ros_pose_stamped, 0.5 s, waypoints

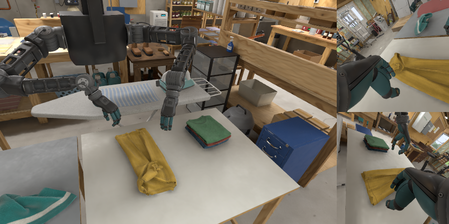R 441 -45 143, -3 3 -100, 76 65 0, 37, tips 15 21 124, 21 73 125, 4 73 125, -13 73 122. L 597 175 162, -4 0 -100, -80 60 4, 36, tips 15 -21 124, 21 -72 125, 4 -73 125, -13 -73 122. Base. Camera 1238 -170 740, -72 40 -57, 45 89 5
right_pose: {position: {x: 0.4410, y: -0.0450, z: 0.1433}, orientation: {x: -0.419, y: -0.908, z: -0.008, w: 0.018}}
right_gripper: {position: 0.0369}
right_thumb: {thumb_x: 0.0152, thumb_y: 0.0208, thumb_z: 0.1243}
right_index: {index_x: 0.0210, index_y: 0.0727, index_z: 0.1253}
right_middle: {middle_x: 0.0043, middle_y: 0.0728, middle_z: 0.1252}
right_ring: {ring_x: -0.0128, ring_y: 0.0733, ring_z: 0.1220}
left_pose: {position: {x: 0.5966, y: 0.1746, z: 0.1623}, orientation: {x: 0.447, y: -0.894, z: -0.011, w: 0.018}}
left_gripper: {position: 0.0363}
left_thumb: {thumb_x: 0.0150, thumb_y: -0.0211, thumb_z: 0.1241}
left_index: {index_x: 0.0208, index_y: -0.0723, index_z: 0.1253}
left_middle: {middle_x: 0.0039, middle_y: -0.0726, middle_z: 0.1254}
left_ring: {ring_x: -0.0127, ring_y: -0.0732, ring_z: 0.1219}
base: {forward: 0.0000, left: 0.0000, turn_left: 0.000}

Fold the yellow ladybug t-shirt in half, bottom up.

right_pose: {position: {x: 0.4393, y: -0.0121, z: 0.0994}, orientation: {x: -0.581, y: -0.810, z: -0.028, w: 0.072}}
right_gripper: {position: 0.0374}
right_thumb: {thumb_x: 0.0153, thumb_y: 0.0204, thumb_z: 0.1243}
right_index: {index_x: 0.0210, index_y: 0.0729, index_z: 0.1253}
right_middle: {middle_x: 0.0044, middle_y: 0.0729, middle_z: 0.1252}
right_ring: {ring_x: -0.0127, ring_y: 0.0734, ring_z: 0.1220}
left_pose: {position: {x: 0.4538, y: 0.1125, z: 0.1084}, orientation: {x: 0.634, y: -0.768, z: 0.020, w: 0.089}}
left_gripper: {position: 0.0366}
left_thumb: {thumb_x: 0.0151, thumb_y: -0.0209, thumb_z: 0.1241}
left_index: {index_x: 0.0208, index_y: -0.0724, index_z: 0.1253}
left_middle: {middle_x: 0.0039, middle_y: -0.0727, middle_z: 0.1253}
left_ring: {ring_x: -0.0127, ring_y: -0.0732, ring_z: 0.1218}
